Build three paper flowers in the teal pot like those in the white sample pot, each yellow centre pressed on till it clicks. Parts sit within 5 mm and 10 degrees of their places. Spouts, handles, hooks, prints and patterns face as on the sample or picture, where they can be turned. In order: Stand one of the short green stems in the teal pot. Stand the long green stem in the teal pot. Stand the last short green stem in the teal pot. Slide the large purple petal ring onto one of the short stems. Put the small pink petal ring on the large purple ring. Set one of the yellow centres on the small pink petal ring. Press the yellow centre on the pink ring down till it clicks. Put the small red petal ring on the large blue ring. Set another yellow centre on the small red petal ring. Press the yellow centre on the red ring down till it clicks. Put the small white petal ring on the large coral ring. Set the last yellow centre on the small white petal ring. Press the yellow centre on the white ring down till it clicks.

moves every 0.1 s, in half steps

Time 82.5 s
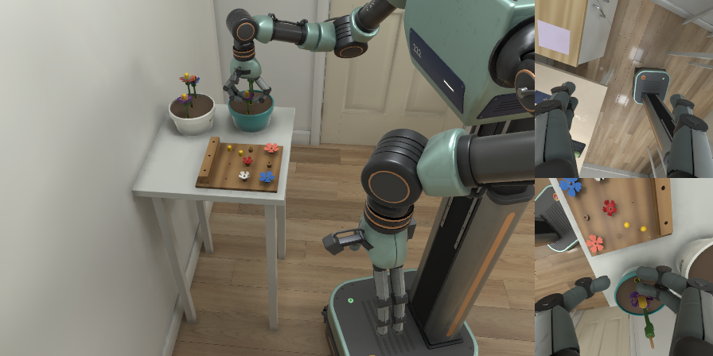C543 R482691530502600500406502533032t500474630i512523631m488523631e555651551 L535648347500600500481500598126t500575645i512426647m488426647e600552319

R515524392500524504500
R521528397501522502500
R527532400500520500500m500501500
R532538404500522500500
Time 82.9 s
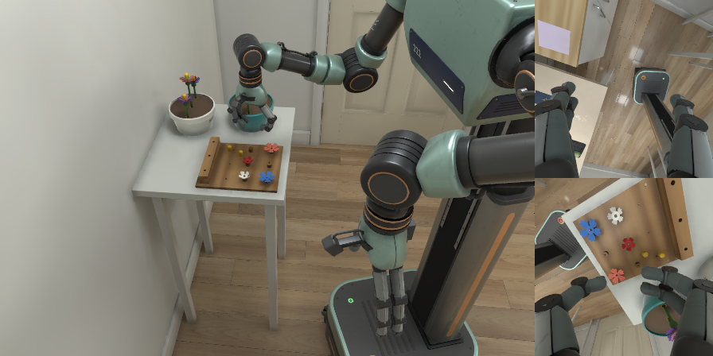C543 R486698505500600500414500550042t500470630i512529630m488528631e558664526 L535648346500600500481500598126t500575645i512426647m488426647e600552319

R533546409500522500500
R535558419500522500500
R532566430500524500500
R522566453500522500500
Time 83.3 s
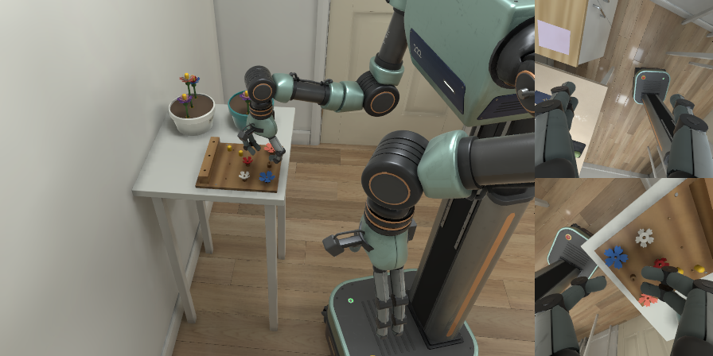C543 R493710488501600500424500565042t500470630i512529630m488529631e568668504 L536648346500600500481500598126t500575645i512426647m488426647e600552319

R513558475499518503500
R507548493499512503500
R504534500
R502516503
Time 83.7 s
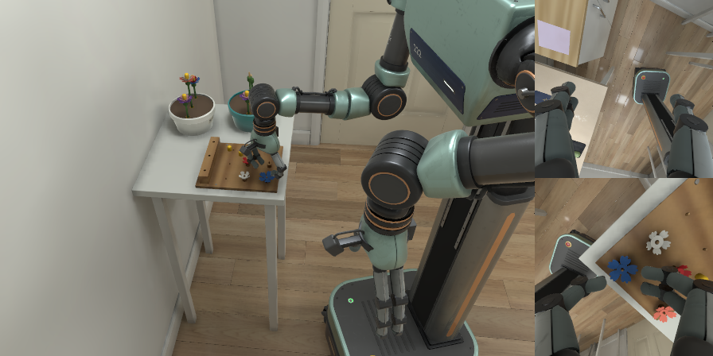C543 R494720486500600501428500570042t500470630i512529630m488529631e572668501 L535648346500600500481500598126t500575645i512426647m488426647e600552319

hold
hold
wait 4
R501500502
R499500503
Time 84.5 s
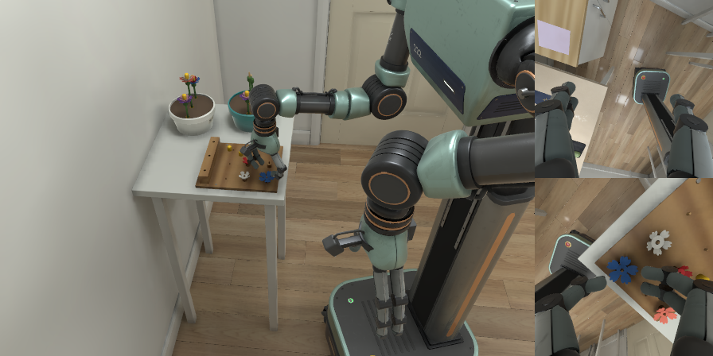C543 R494720486500600500428500570042t500470630i512529630m488529631e572668501 L535648346500600500481500598126t500575645i512426647m488426647e600552319

hold
hold
hold
R503510498t500497501i500503501m500504501
R504520495
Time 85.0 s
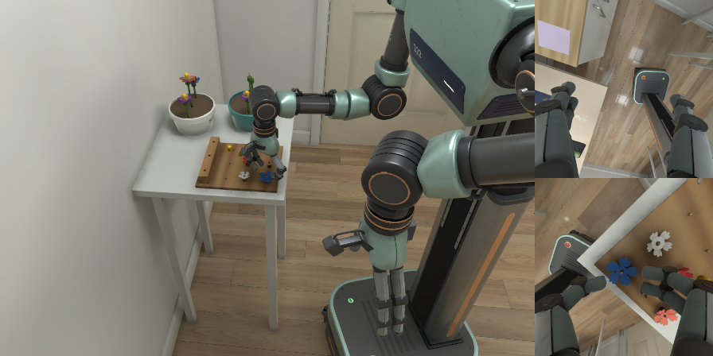C543 R494721486500600500428500570045t500468630i512530631m488530631e572668501 L535648346500600500481500598126t500575645i512426647m488426647e600552319

R503528498t500497500
R500528500
R501528502i500501500
R501524502t500504499i500497499m500496499
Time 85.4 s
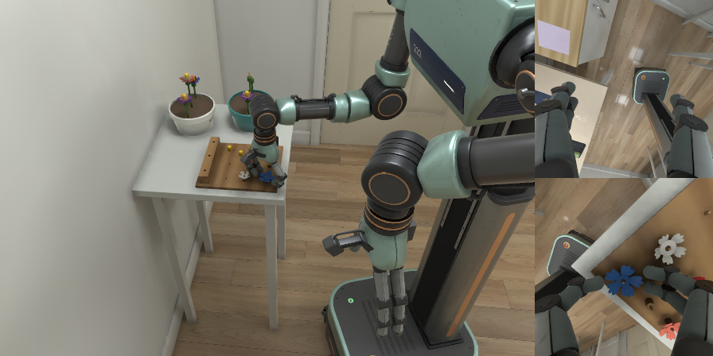C543 R494727485500600500428500570048t500466630i512532631m488532631e572668501 L535648346500600500481500598126t500575645i512426647m488426647e600552319

R502516503t500512499i500489499m500488499
hold
R501500502t500506500i500495500m500495500
Rt500502500i500495500m500495500
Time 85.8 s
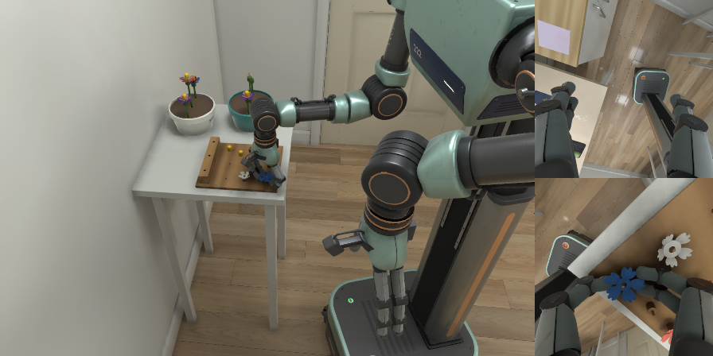C543 R494729486500600500428500570028t500477629i512523631m488522631e572668501 L535648346500600500481500598126t500575645i512426647m488426647e600552319

hold
Rt500501500m500497500
Rt500503500
Rt500500499i500498499m500498499
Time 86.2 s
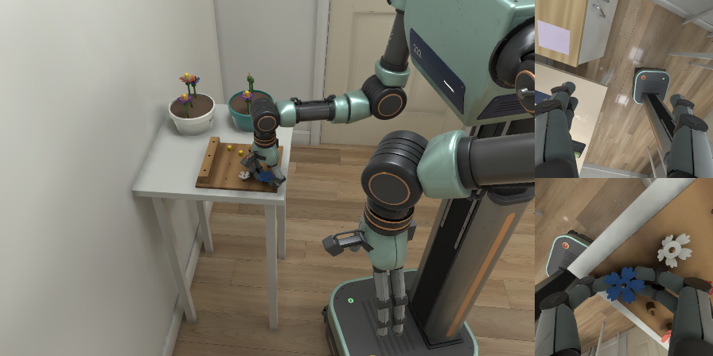C543 R494729486500600500428500570024t500479630i512519631m488519631e572668501 L535648346500600500481500598126t500575645i512426647m488426647e600552319

Rt500502500i500499500m500499500
Rt500501499i500498499m500499499
Rt500503499i500497499m500498499
Rt500503499
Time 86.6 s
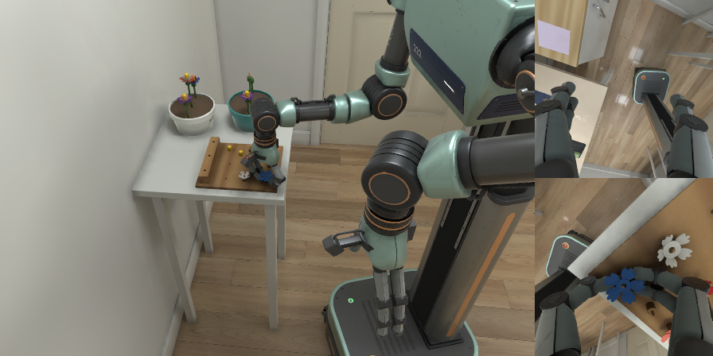C543 R494729486500600500428500570020t500480628i512517630m488518630e572668501 L535648346500600500481500598126t500575645i512426647m488426647e600552319

Ri500499500
Rt500501500
R503496501i500501501m500501501
R503482501t500499501
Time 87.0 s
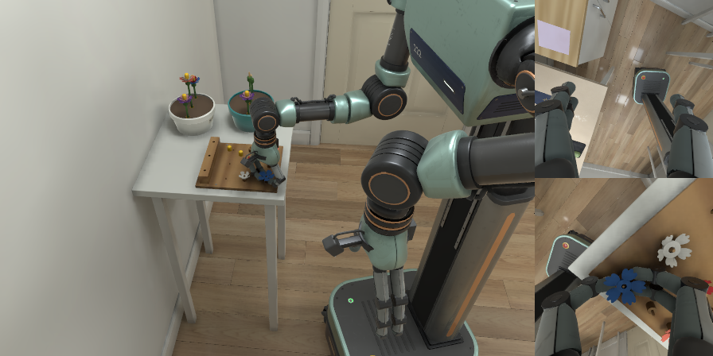C543 R494728485500600500428500570018t500482628i512517630m488517630e572668501 L535648346500600500481500598126t500575645i512426647m488426647e600552319

R502464503i500502501
R499440510499494498500
R494422520499486498500i500501500m500501500
R484414543500482500500
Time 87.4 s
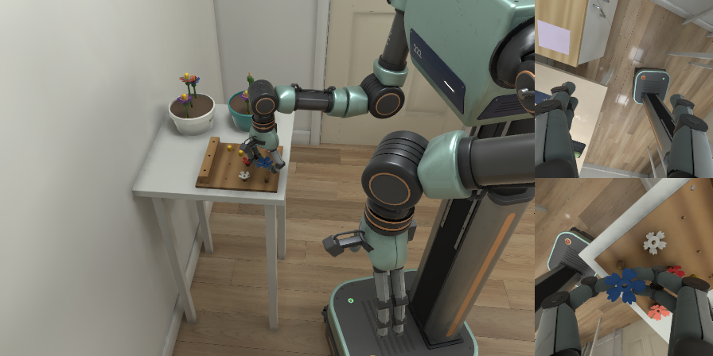C543 R493715488500600500424500565020t500481629i512518631m488518630e571668502 L536648346500600500481500598126t500575645i512426647m488426647e600552319

R479416565500482500500
R474422580500482500500
R474430590500482500500
R475438596500484500500
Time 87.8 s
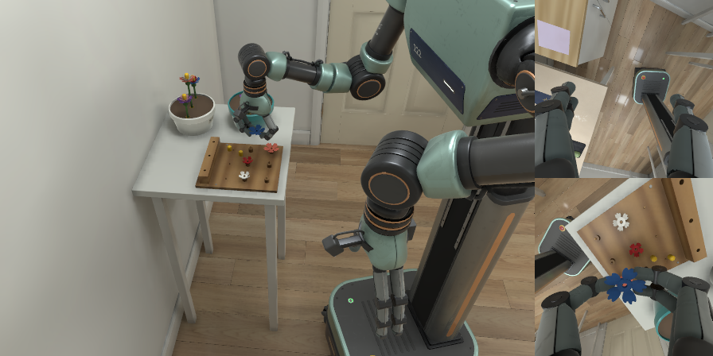C543 R487699505499600500416499554020t500481629i512518630m488518630e562666521 L535648346500600500481500598126t500575645i512426647m488426647e600552319

R477444599499484498500
R480448604499484498500
R484454607500484500500
R488458609500486500500
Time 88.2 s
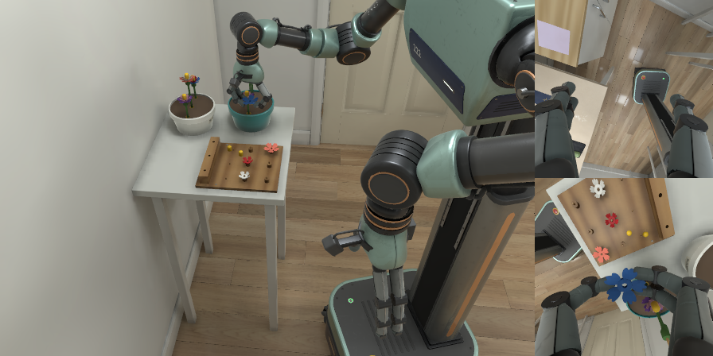C543 R483689527500600500410500544020t500481629i512518630m488518630e556654547 L535648346500600500481500598126t500575645i512426647m488426647e601552319

R489462611500486500500
R493468613500484500500
R497472613500484500500
R502478612500484500500
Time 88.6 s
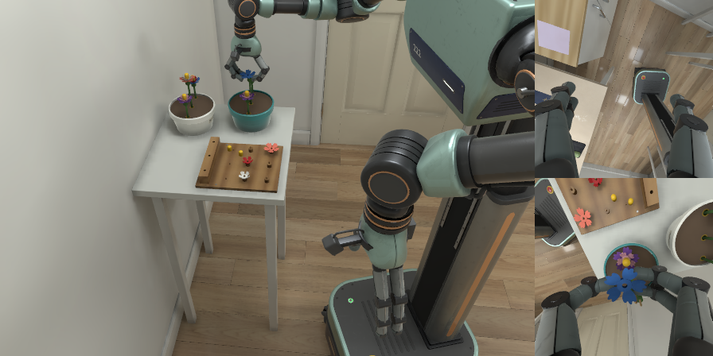C543 R481683551500600500406500534020t500481629i512518630m488518630e557635569 L535648347500600500481500598126t500575645i512426647m488426647e601552319

R506484612500482500500
R510494614501480502500
R513506607501478502500
R513524584500478500500
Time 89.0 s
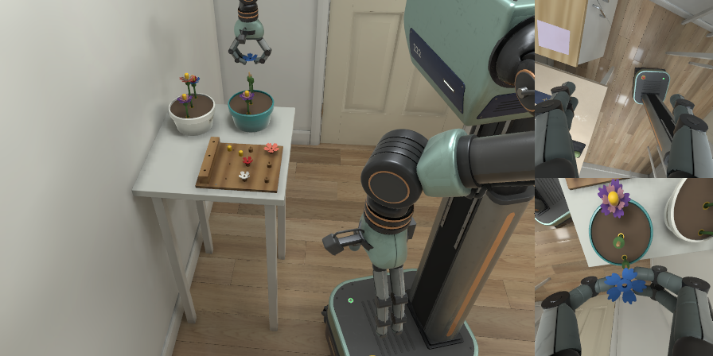C543 R483683574500600500402500519020t500481629i512518630m488518630e561615581 L535648347500600500481500598126t500575645i512426647m488426647e600552319

R511536555500478500500
R507536526500486500500
R503528508500494500500
R503516501
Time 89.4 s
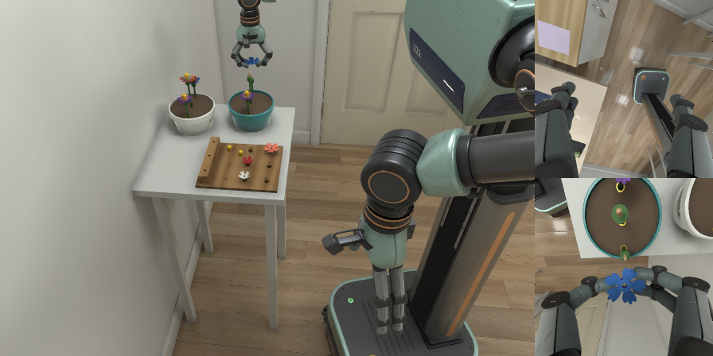C543 R484690579500600499401500510020t500481629i512518630m488518630e562618580 L535648347500600500481500598126t500575645i512426647m488426647e600552319

hold
hold
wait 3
R502498499
hold
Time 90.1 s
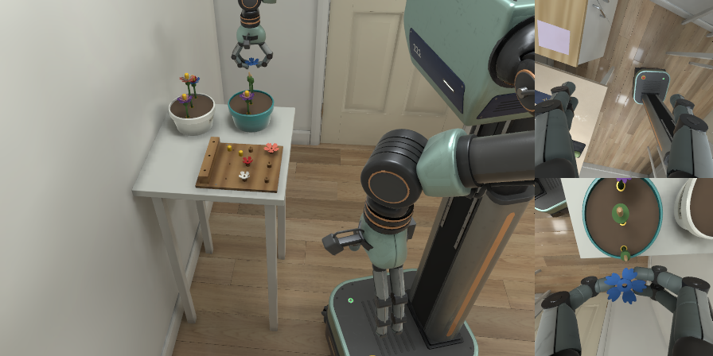C543 R484691579500600500401500510020t500481629i512518630m488518630e562618580 L535648347500600500481500598126t500575645i512426647m488426647e600552319

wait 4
R503496498
hold
hold
hold
R502504492499498503500
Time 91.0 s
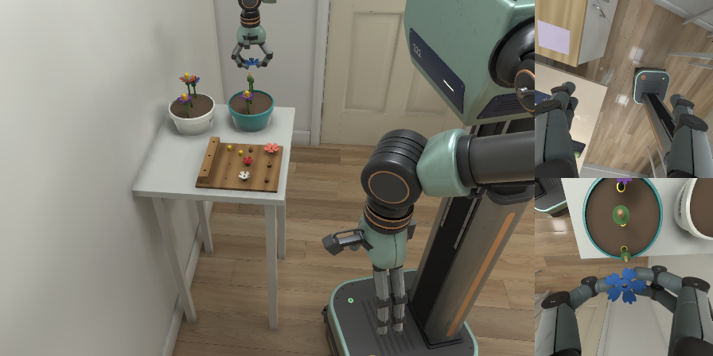C543 R484690579500600500401500510020t500481629i512518630m488518630e562618580 L535648347500600500481500598126t500575645i512426647m488426647e600552319

R499512484
R496518479498498504500
R495518477496500505500
R498516482498500504500
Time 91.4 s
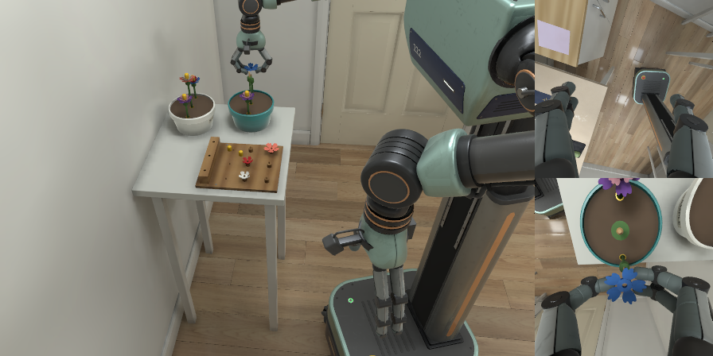C543 R483694575498600498400498509020t500481629i512518630m488518630e563622578 L535648347500600500481500598126t500575645i512426647m488426647e600552319

R501514490
hold
hold
R503498501
